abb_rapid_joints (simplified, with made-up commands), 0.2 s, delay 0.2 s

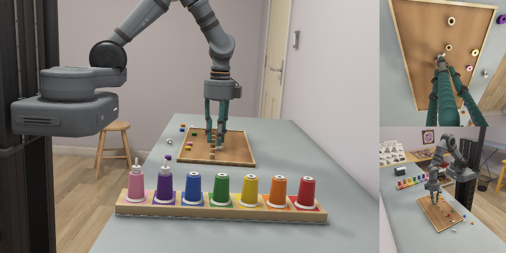R joints -63 50 33 114 -10 38 49, 467 218 39, 1 0 -100, -71 -70 -1, 34. Torso joints 710. Base. Camera 431 -924 335, -5 97 -22, 100 6 5
MoveAbsJ [-63.4,50.4,32.9,113.6,-10.0,38.3,48.8], v10, fine, tool0;
g_MoveTo 34.0;
Set_torso [709.8];
Set_base [0.0,0.0,0.0];

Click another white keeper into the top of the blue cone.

MoveAbsJ [-61.3,50.1,33.8,112.4,-9.5,38.8,46.2], v50, fine, tool0;
Set_base [0.0,-0.1,0.0];
